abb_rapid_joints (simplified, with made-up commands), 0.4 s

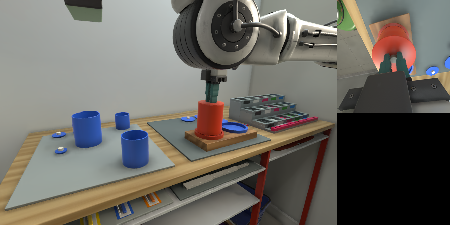R joints 96 88 -81 139 96 -97 -51, 638 -222 186, 0 0 -100, 100 8 0, 16. Torso joints 447. Base. Camera 58 180 316, 90 -34 -26, -35 -94 2
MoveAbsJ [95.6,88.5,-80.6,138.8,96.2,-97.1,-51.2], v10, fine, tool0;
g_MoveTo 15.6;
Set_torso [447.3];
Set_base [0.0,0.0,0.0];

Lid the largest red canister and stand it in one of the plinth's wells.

MoveAbsJ [95.7,87.6,-82.0,139.1,94.6,-96.9,-51.3], v30, fine, tool0;
g_MoveTo 0.4;
